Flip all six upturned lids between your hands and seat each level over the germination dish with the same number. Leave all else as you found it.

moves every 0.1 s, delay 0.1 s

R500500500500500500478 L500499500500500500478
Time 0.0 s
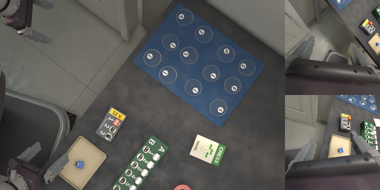C583 R432801245551560562586460467094e377703210 L431781334554584490501488401094e372691293

R500500499497499499500 L503501496500502499500
R500500498492497498500 L508503489500504498500
R501500497488494498500 L515505480500506498500
R503501496486493498500 L524507470500508497500
R504501494485492498500 L531510462499508496500
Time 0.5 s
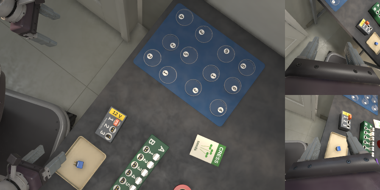C583 R433801244549568555586453481072e375701212 L438784326555582486492489401072e371691295

R505500493485491498500 L533512458499508495500
R506500493485491499500 L534512456500509495500
R506500493484491499500 L534512456499509495500
R507500492485491499500 L534511457499508494500
R507500492485490499500 L534511457499508494500e532508506
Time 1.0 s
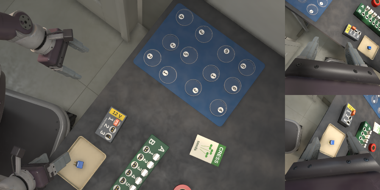C583 R436801241543579543586450507072e374698213 L456791305558579478477489403072e378692303

R507499491485490500500e503496502 L533512456499508494500e537509501
R507499492486490501500e506496504 L533513457500508494500
R506499492486489501500 L534513457500508494500
R505500492486489501500 L534513458499508494500
R504500493486489502500 L533515458499508494500
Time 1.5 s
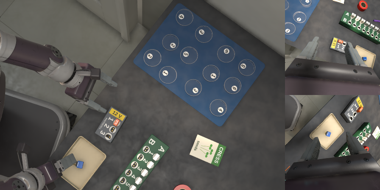C583 R440801236535589528582456537072e377696215 L475799282561574470463492408072e397699302

R503499494487488502500 L533515458500508494500
R501500495487488503500 L531515459500508493500
R500500495487488503500 L529516462499507493500
R499500496490492502500 L522515471499507494500
R499500498495497501500 L514511482500507493500
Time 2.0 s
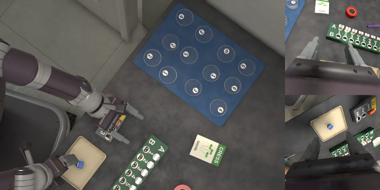C583 R441801233527596512573472563072e380696218 L492809261562567461449497414072e414712293

L506507491500505494500
L501502496
L500499499
hold
R499499500
hold
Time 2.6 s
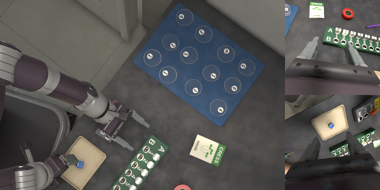C583 R441801233526596510572474564072e381696219 L495812257564564457444500417072e419718291

hold
R498498500 L498498500
hold
R498499500
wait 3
R504499497499498498500
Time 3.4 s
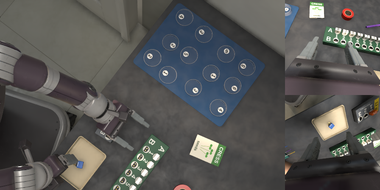C583 R441801233526596510572474564072e380696219 L495811257564564457444500417072e419718292

R514499491496494494500
R527498484493490490500
R540496478490485485500
R550494474486480481500
R557490474484475477500
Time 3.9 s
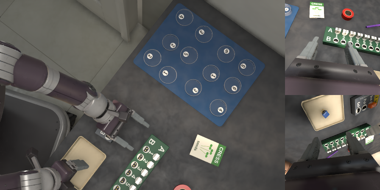C583 R453800227538592505558472577072e384697217 L495811257564564457444500417072e419718291

R560487478483470475500
R559484483482465474500
R553484489482461474500
R541487498483459476500
R526492505485459478500
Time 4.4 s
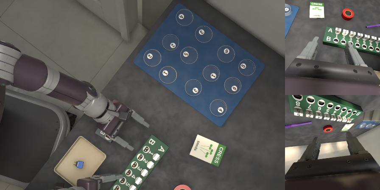C583 R483795218571570513493490599072e396705211 L495811257564564457444500417072e418718292

R511498510487459481500
R497505511490460485500
R487509509493463489500e512520480
R480511506495468492500
R478511504496474494500
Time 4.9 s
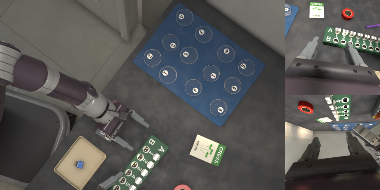C583 R487796222564554555426524562072e405716199 L495812257564564457444500417072e418718292

R480508502498480496500
R485506501499487498500
R493502500500494499500
R497500500500498500500
hold
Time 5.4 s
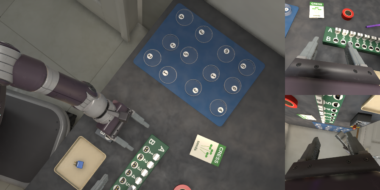C583 R480800223550553568414530540072e407719195 L495811257564564457444500417072e418718292

hold
hold
B502503502
B507509506
B514518511
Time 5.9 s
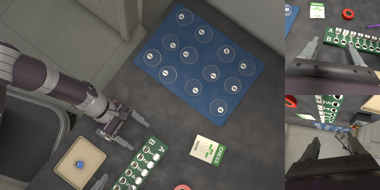C583 R482799225550553569413530539072e409719197 L496811259565564458445501417072e419718293

B521528516
B526536521
R501500503 B531543526
B534548529
B537551530
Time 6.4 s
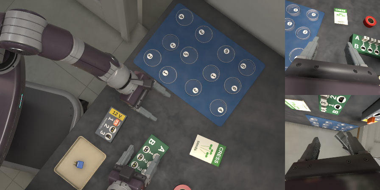C583 R505800252543553573410530532072e435719218 L517811287568564463452500412072e437718315

B538552531
B537552531
B535549529
B533545527
B529540524
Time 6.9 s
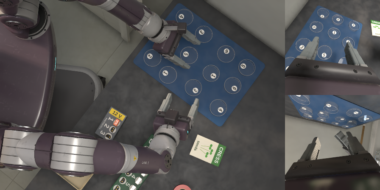C583 R532800291535553577407530521072e466719248 L539811327571564471462500407072e457718345

B524533520
B518524514
B511514509
hold
hold
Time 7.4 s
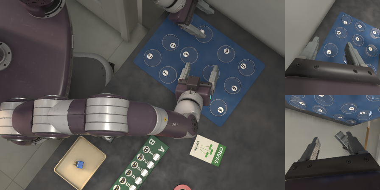C583 R542800308531554579406530517072e477718262 L548811344573564474467500406072e464718358

hold
hold
hold
hold
hold
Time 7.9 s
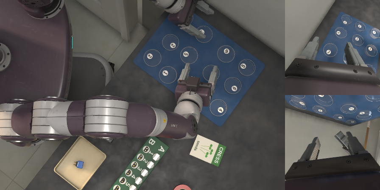C583 R542800307531553579406530517072e478719262 L547811344573564474467500406072e464718358

L499500499
L501510499
L503520498
L504529496
L505533496
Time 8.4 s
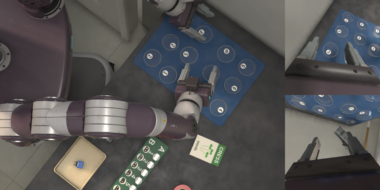C583 R541800307531553579406530517072e478719262 L549818343573564474467500406072e467722358

L503528497
L501519498
L500512499501500500500
L499508499
L499504500
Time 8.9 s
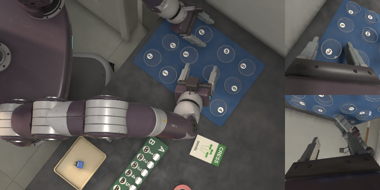C583 R541800307531553579406530517072e478719262 L550830342572564475466501406072e474733357

hold
hold
L499498500500500500483
hold
hold
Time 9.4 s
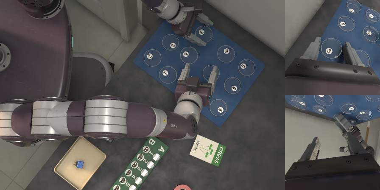C583 R541800307531553579406530517072e478719262 L550830342572564475466501406057e474733357

hold
hold
L499499500500500500497
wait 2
R499507502 L499492499498500500500
R499514504 L499484497495500500500
R498517504500499500500 L497480492489501501500
R498516504 L496478484483503502500
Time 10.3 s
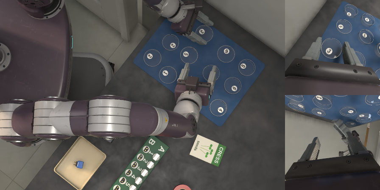C583 R541804308531553579406530517072e479721262 L550826341572563471467495406058e473730357

R499509502 L494478472481503504500
L493479463481503505500
R499499499 L492482464481504505500
L493487471480502506500
L496494484476492514500
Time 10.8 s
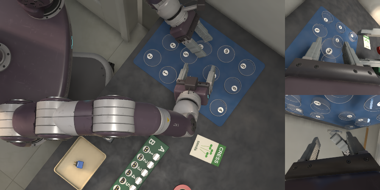C583 R541808309530553579406530516072e481724263 L547816325566554448464461415058e473725356

L498498495471481523500
L499499499467476528500
L499499500466474530500
L499499500467474529500
L499499500471477526500
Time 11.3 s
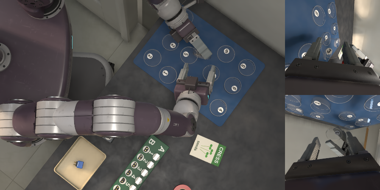C583 R541808309530553579406530516072e481724263 L547815322564551443523416451058e476724356

L499499500483486516500
hold
hold
hold
R502505509 L500499500500500500500
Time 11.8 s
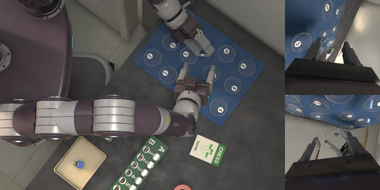C583 R541808309530553579406530516072e481724263 L547815322564552443546415475058e477724356

R504510518
R505512520 L499499500
R504511518499501500500
R503508513
R502505509500501500500
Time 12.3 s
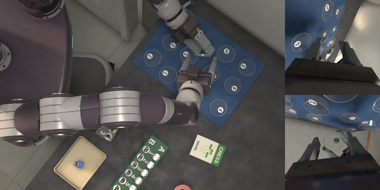C583 R544813318531554578406530516072e484728268 L547815322564552443546415475058e477723356

R501502505500501500500
hold
hold
R499499499500500500483
hold
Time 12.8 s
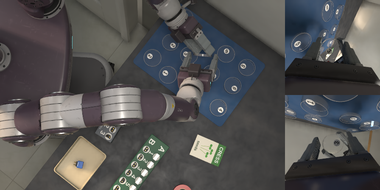C583 R545814319531554578406529517072e485729270 L547815322564552443546415475058e477723356

hold
hold
hold
R499499500500500500497
hold
hold
L499499500499500500516
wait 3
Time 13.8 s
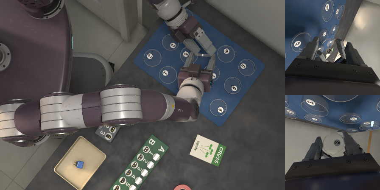C583 R545814319531554578406529517057e485729270 L547815322564551442546415475073e477724356

R499500498499499499500 L499498503501500499500
R498500495498498498500 L498496509503501498500
R497501489494496497500 L495495510506504497500
R495503482489493494500 L493497505510508494500
R493502473487491492500 L490499500513510492500
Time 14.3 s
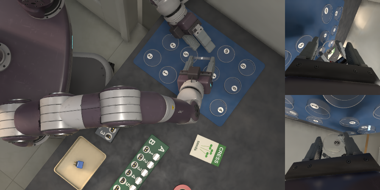C583 R544815316530558576406534510057e485729268 L545814326563553443542415468073e476722358

R490502463486490493500 L484501495514511492500
R489502461486488493500 L479503490514511492500
R491501468486488493500 L477504486513511492500
R494500480486483488500 L475504485513512492500
R496500491487473479500 L473504484513512493500
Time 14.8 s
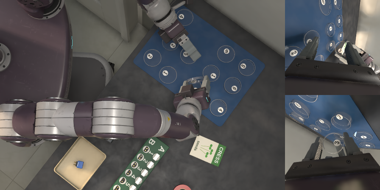C583 R540817298524573564417549475057e481723262 L534815320559558445516424437073e470719354

R498499498488466472500 L473505483513512493500
R499499500488462468500 L474505483513512492500
R499499501488460466500 L477505485512513492500
R499499501487459466500 L480504487512513493500
R500499500487459466500 L484503490512513493500
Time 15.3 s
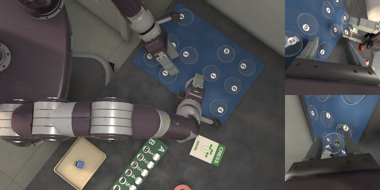C583 R539817297524574563483567428057e480723261 L522818313556563446492439421073e464718350

R499499500488459466500 L488502493512513493500
R499499500488460465500 L493500495514516489500
R499499500488460465500 L497500498519523483500
R499499500488460467500 L499499500522528478500
R499499500488463469500 L499499501523528476500
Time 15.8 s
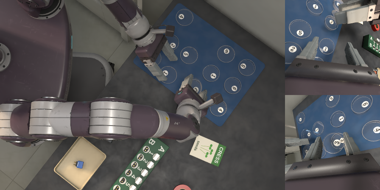C583 R539817297524574563574528439057e480723262 L518819310552566447452471417073e460718348

R499499500492472476500 L499499500518522482500
R499499501496487489500 L499499500508511492500
hold
hold
R499499500
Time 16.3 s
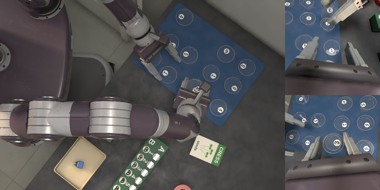C583 R539817297524574562594499465057e480724262 L519819310552566446429500430073e458719349

R499503501501500501500 L499503498
R499510505 L501509496
R499515506501500501500 L502514494500500499500
R499516505 L503513495
R499513503 L501512496
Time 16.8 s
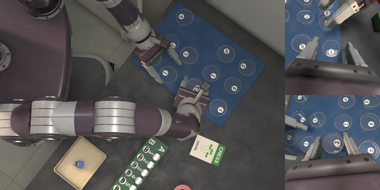C583 R540822299522574564594502465057e482727262 L519824308553566446429500430073e460722347

R499509501 L500511497
R499505499 L499510498
R499503498 L500508498
R498502498501500500500 L500506499
R498501498503500499500 L499504500
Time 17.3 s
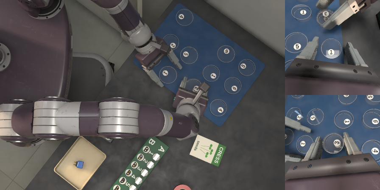C583 R539826299522573564594502465057e484731262 L520830306553566446429500430073e464728345

R498501499506500498500 L499502500501499500481
R498503500509500496500
R499502500509501496500 L499499500500500500500
hold
hold
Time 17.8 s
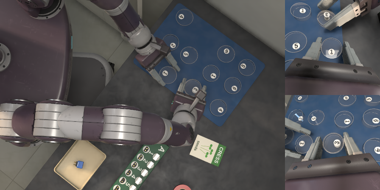C583 R539827299526564572594501465057e485734259 L520831306553566447429500430057e464728345

hold
hold
hold
R499499500500500500506
hold
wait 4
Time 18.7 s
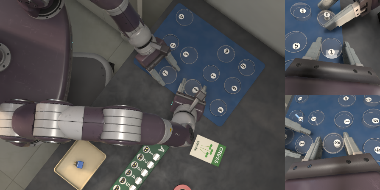C583 R539827299526564572594501465063e485734259 L520831306553566447429500430057e464728345

hold
hold
R500495500501500501500 L499495501499499500500
R500488500502502502500 L499488501498498501500
R499483498503505505500 L499485501495495503500
R496482494505509509500 L497489501491491506500
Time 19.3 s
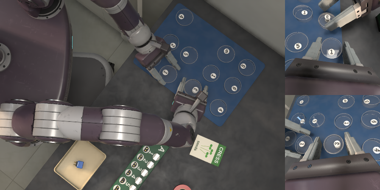C583 R539824299526563573593505463063e485733258 L520828306554566447431498428057e463726345

R494480487507512512500 L496490503489489508500
R492472482507512513500 L495488506488488509500
R488464480507512513508 L494484509488488509500
R485458481508512513500 L494480513488488508500
R488467495508511513500 L497478516488489508500
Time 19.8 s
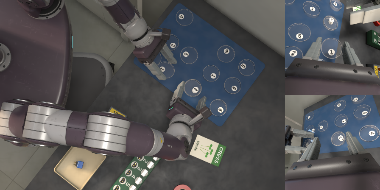C583 R535809290529560575578530445071e478723254 L518820310556563445451472418057e460721348

R496486517508511514500 L503476518487489509500
R503501528508511514500 L512479518487489510500
R505507523508511513500 L521483516487489509500
R503507513510515519500 L527490510488489509500
R500503505512521529500 L530497503488489509500
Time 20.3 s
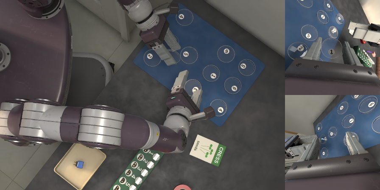C583 R534806298530556577553558438071e475719257 L524810319557558442476445420057e459714354

R499499501514526536500 L529503497487488509500
R499499500515529540500 L525507493487488509500
R499499500516530542500 L519508491487489508500
R499499500516530542500 L515507490487489508500
R499499500516530542500 L511506492487490509500
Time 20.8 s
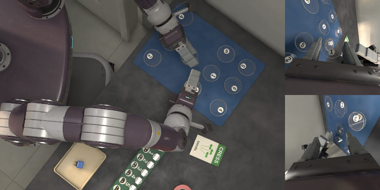C583 R534806299530555578467582454071e476719257 L538813316560555441503425434057e470720353

R499500500516531542500 L506504494487490510500
R499499500516530541500 L503501496483486514500
R499498500515528540500 L500500498477481521500
R499499500511521530500 L499499500480483519500
R499500500505510514500 L499500501490492510500
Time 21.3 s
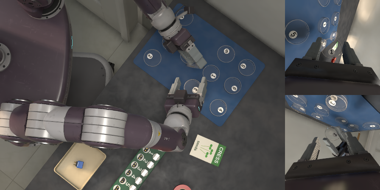C583 R535806299530555578406532513071e477719257 L541815314561552440544415471057e475723352

L499499500
hold
hold
R501502505
R502505509
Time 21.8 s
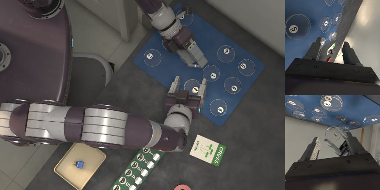C583 R535806299530556577406529516071e477719257 L541815313561552440546415473057e475723352

R504508514499501500500
R505510518
R505512519499501500500
R505512518499501500500
R504508513499501500500
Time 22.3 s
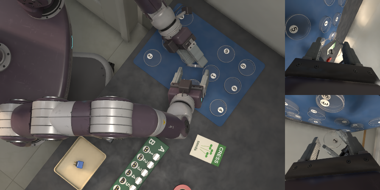C583 R538812308531557576406529516071e480723262 L541815314561552440546415473057e475723352

R502505509499501500500
R501502504
R500500501
hold
R499499500500500500483
hold
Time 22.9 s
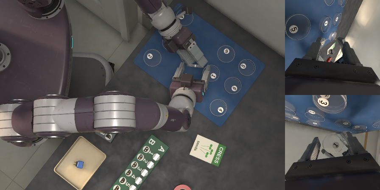C583 R539814311531558576406529517071e482725265 L541815313561552440546415473057e475723352

hold
hold
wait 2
L499499500500499500516
hold
L499499500500500500500
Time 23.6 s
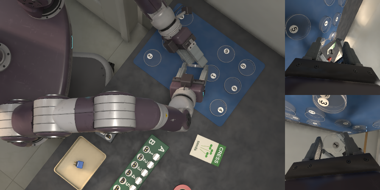C583 R539814311531558576406529517057e482725265 L541815314561552440546415474074e475722352

hold
R499500498499500499500 L499498504501500499500
R499500495498499498500 L499496510503501498500
R502501493495496495500 L498495512506502496500
R509503493491492492500 L498497511511504493500
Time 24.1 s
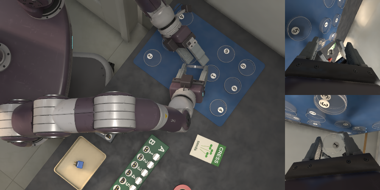C583 R539815309531559575406531515057e482725264 L541814316561553441544415470073e474721353

R519503495488490490500 L498499512515505491500
R528503499487490490500 L497501516516505491500
R530502501487489490500 L495502522516505491500
R525501503488488490500 L494502527517505491500
R516500503488485486500 L493503530517506491500
